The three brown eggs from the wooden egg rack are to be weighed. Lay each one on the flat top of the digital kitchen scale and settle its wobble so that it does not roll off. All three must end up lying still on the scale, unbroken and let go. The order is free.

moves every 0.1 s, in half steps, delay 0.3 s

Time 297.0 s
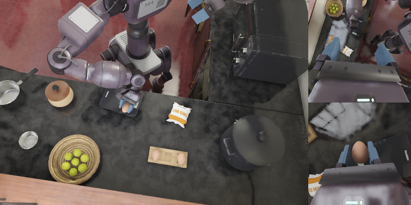C564 R482767365468578446414501552041e414706392 L551655416427566482495521598094e628675480

R441540562
R459544543502504501500
R479542522
R491532506
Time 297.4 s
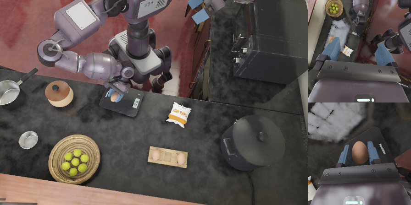C564 R466771382462579452422501562041e404702399 L551655416427566482495521598094e628675480

R499518502
hold
hold
hold
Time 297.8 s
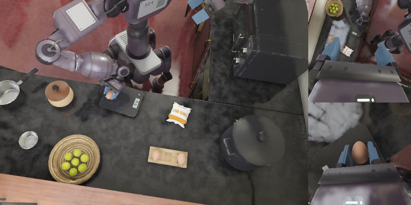C564 R461779388461579453423500563041e401705401 L551655416427566482495521598094e628675480

R500502500
R500504500
R500506500
R499506497
R501506498
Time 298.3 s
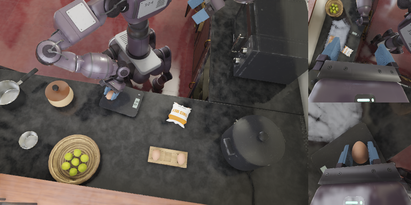C564 R461781388461579453423500563041e402705401 L551655416427566482495521598094e628675480

R500504500
R500504500
R500500500
hold
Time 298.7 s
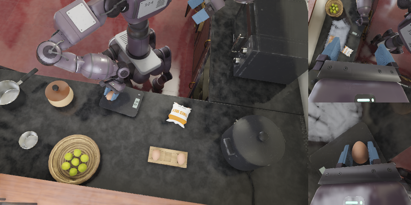C564 R461782388461579453423500564041e402706401 L551655416427566482495521598094e628675480

hold
hold
hold
hold
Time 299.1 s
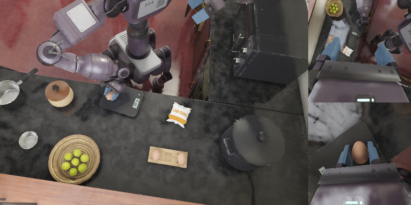C564 R461782388461579453423500563041e402707401 L551655416427566482495521598094e628675480

R500500500500500500519
hold
hold
hold
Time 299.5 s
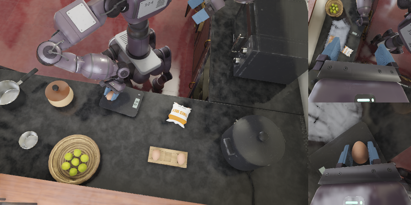C564 R461782388461579453423500563041e402707401 L551655416427566482495521598094e628675480

hold
hold
hold
hold
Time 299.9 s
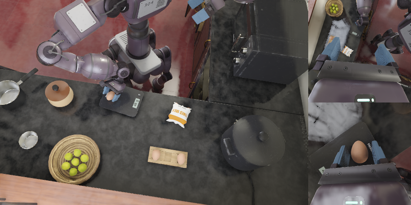C564 R461782388461579453423500563060e402707401 L551655416427566482495521598094e628675480

hold
hold
hold
hold
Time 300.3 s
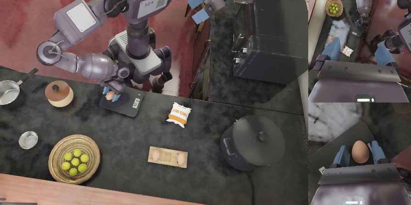C564 R461782388461579453423500563060e402707401 L551655416427566482495521598094e628675480

hold
hold
R502488501
R506472501500500500497
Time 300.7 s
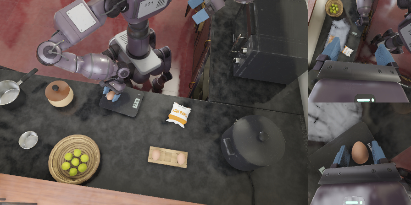C564 R461782388461579453423500563060e402707401 L551655416427566482495521598094e628675480

R517454496
R529446487
R553446467500498500500
R571454450500494500500
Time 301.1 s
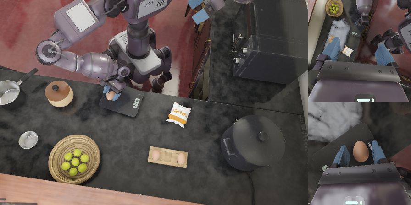C564 R462778388461579453423500563060e402705401 L551655416427566482495521598094e628675480

R584466436499490502500
R587476431497488501500e561526462
R589482428497484501500
R587486427497482501497
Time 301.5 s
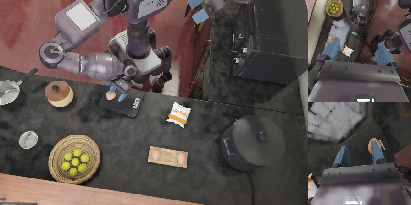C564 R473768380462579452421500561057e406705397 L551655416427566482495521598094e628675480

R587492427497482501500
R588494425497482501500
R588494425497480501500
R588496425496480500500e570512477
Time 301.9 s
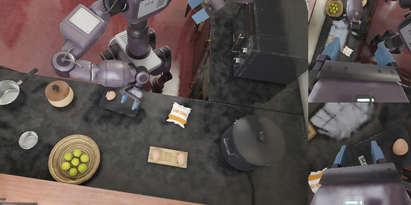C564 R491765366467578447415500553057e419710390 L551655416427566482495521598094e627675480

R588498425496480500500e572510478
R588500425497480501500e573510481
R586502424497482501500e575512485
R586504424496482500500e577510489
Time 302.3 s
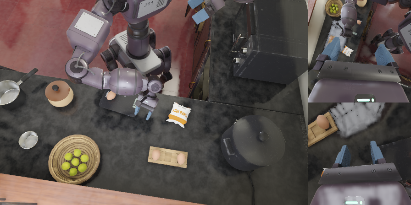C564 R509764351474577442409500541054e433715385 L551655416427566482495521598094e627675480

R586504424496480500500
R586506424497480501500
R586508424497480501500
R586510424497482501500
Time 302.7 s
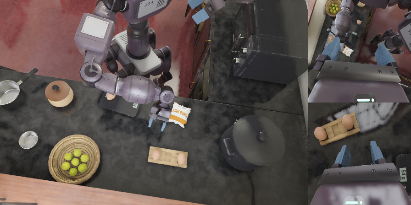C564 R526764336481576438404500529054e449716381 L551655416427566482495521598094e627675480

R582512424497484501500
R579514424497486501500
R570520432
R556522443498494499500
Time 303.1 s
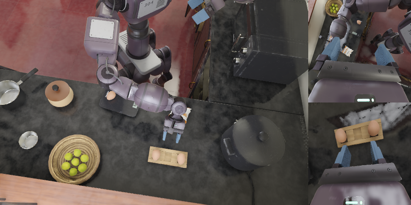C564 R544765321488575435401500517054e466718381 L551655416427566482495521598094e628675480

R534524460
R515522476
R502518489
hold
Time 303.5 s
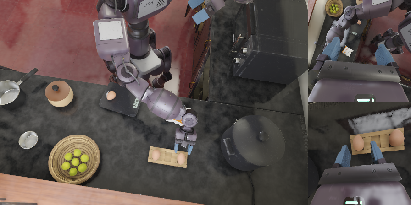C564 R557769308492575434401500512054e487720385 L551655416427566482495521598094e627675480

hold
hold
hold
hold
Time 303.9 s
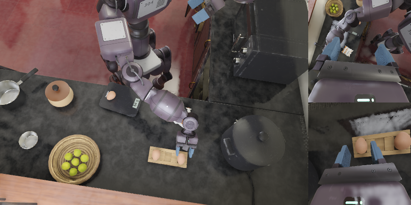C564 R558771306493574434401500511054e493722387 L551655416427566482495521598094e628675480

hold
R498502499
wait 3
R501508498
R500518493
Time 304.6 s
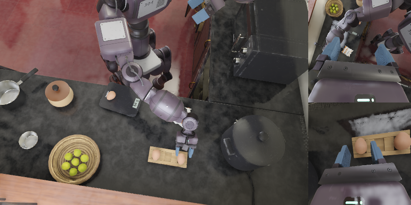C564 R558772306493574434401500511054e492722387 L551655416427566482495521598094e628675480

R499534486
R499542483
R499540486499500502500
R498532487
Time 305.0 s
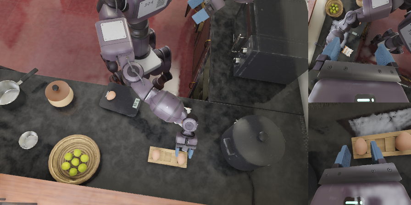C564 R558774305493574434401500511054e494722387 L551655416427566482495521598094e627675480

R499524490
R500520493500500500486
R500512496
R501506498
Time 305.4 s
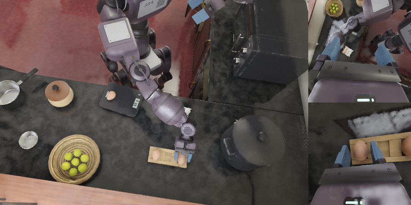C564 R558782301492574433401499511054e501726391 L551655416427566482495521598094e627675480

hold
hold
hold
hold
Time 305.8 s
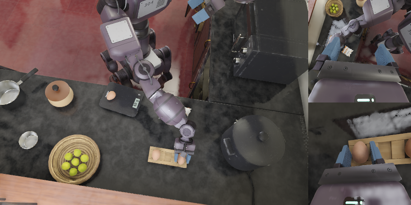C564 R558784301492574433401500511043e506727394 L551655416427566482495521598094e627675480

R500500500500500500497
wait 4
R503498499
hold
hold
hold
R499488502
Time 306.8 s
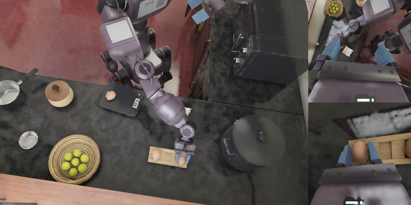C564 R558784301492574433401500511042e506727395 L551655416427566482495521598094e628675480

R496476502
R485468509
R476468520
R464470532500502500500
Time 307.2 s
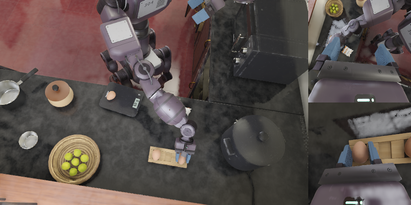C564 R558782301492574433401500511042e506726394 L551655416427566482495521598094e627675480

R452474543500506500500
R440478555500508500500
R428482564501512498500
R421484571501516498500
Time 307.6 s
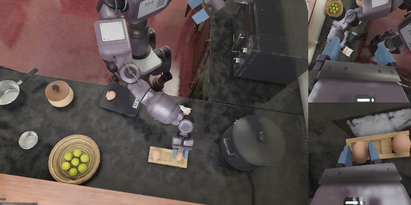C564 R553776306492574433401500512042e490724387 L551655416427566482495521598094e628675480

R416488575500520500500
R415492577500522500500
R415494577500524500500
R414496576500524500500e422488504
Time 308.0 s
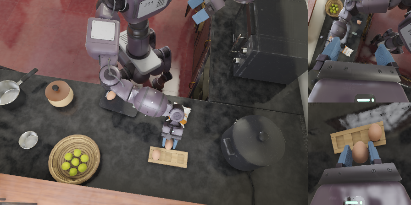C564 R538772319486574434402500521042e468722382 L551655416427566482495521598094e628675480

R415498577500522500500
R414500579502522501500
R414500579502522501500
R415500577500524500500
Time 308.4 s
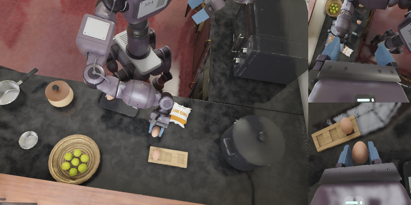C564 R521771334476573436407501535042e451720382 L551655416427566482495521598094e627675480

R414504579499524502500
R414506579499522502500
R415508577500522500500e440478517
R415510577500520500500e444462515
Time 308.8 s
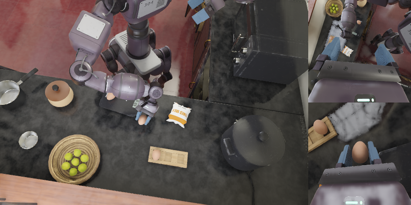C564 R504771350467573441413501549042e436719384 L551655416427566482495521598094e627675480

R419514575502516501500e447466517
R424520571502512501500e447480521
R437526557
R453530542
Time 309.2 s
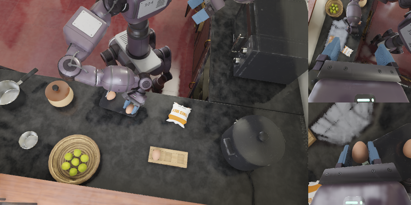C564 R487772366459573445420501560042e424715388 L551655416427566482495521598094e627675480

R474530524
R488528512
R498518503
R500508500
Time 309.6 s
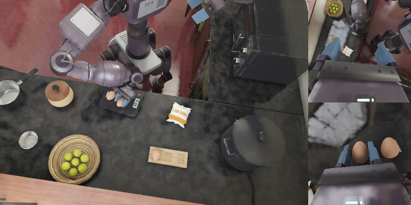C564 R476777376457573447423501563042e415713392 L551655416427566482495521598094e628675480

hold
R500500500
hold
hold
R500502500
